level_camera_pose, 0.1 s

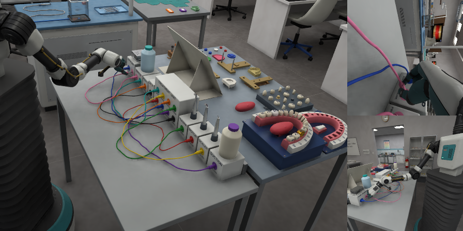R -198 972 1815, 59 73 34, -50 0 87, 2, tips 16 35 124, 16 59 126, 7 45 62, -10 43 56, -22 42 50. Base. Camera 1022, 5 57 82, 100 -9 0
R451743704559573534450500587002t500500500i500500500m500500500r500500500l500500500 B500500500

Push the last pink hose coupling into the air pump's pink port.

R451743704559573534450500587000t501510497i502490496
